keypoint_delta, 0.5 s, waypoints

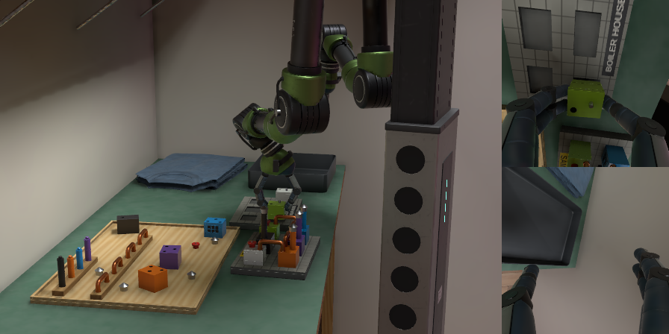R 201 387 2352, -21 67 71, -18 -74 64, 126, tips 0 -75 146, 12 74 147, -12 74 147. L 67 601 1928, -1 100 0, 99 1 -16, 39, tips 0 28 145, 12 -28 146, -12 -28 146. Base. Camera 1481, 0 25 97, 100 0 0

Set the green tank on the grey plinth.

Rt500500500i500500500m500500500 L501513501485499502514499497t500486497i500511497m500511497
